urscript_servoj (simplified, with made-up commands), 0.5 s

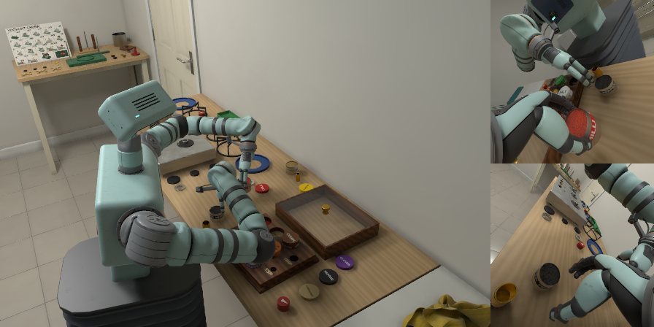R joints 72 7 -65 105 74 -88 55, 308 187 90, 0 -1 -100, 26 97 -1, 63, tips 13 2 105, 20 77 105, 5 77 105. L joints 45 72 -34 104 146 -101 -41, 407 269 110, -1 1 -100, 32 95 1, 45, tips 13 -9 105, 20 -67 105, 6 -66 106. Torso joints 254. Base. Camera 117 -1016 969, 19 84 -51, 97 -25 -4
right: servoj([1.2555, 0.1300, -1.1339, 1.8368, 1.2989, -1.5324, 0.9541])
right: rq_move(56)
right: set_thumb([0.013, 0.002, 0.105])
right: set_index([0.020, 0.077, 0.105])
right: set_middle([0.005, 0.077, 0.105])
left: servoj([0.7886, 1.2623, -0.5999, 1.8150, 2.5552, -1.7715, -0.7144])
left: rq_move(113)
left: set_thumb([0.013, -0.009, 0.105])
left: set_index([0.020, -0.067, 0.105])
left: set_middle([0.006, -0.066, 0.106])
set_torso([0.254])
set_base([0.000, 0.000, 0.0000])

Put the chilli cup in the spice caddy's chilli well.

right: servoj([1.2637, 0.0141, -1.1807, 1.7564, 1.2258, -1.5158, 0.9975])
right: rq_move(53)
right: set_thumb([0.013, 0.001, 0.105])
right: set_index([0.021, 0.077, 0.105])
left: servoj([1.0018, 0.9847, -0.7492, 1.7782, 2.4043, -1.7313, -0.5299])
left: rq_move(159)
left: set_thumb([0.014, -0.029, 0.102])
left: set_index([0.019, -0.057, 0.104])
left: set_middle([0.005, -0.055, 0.103])
set_base([0.000, 0.000, -0.0003])
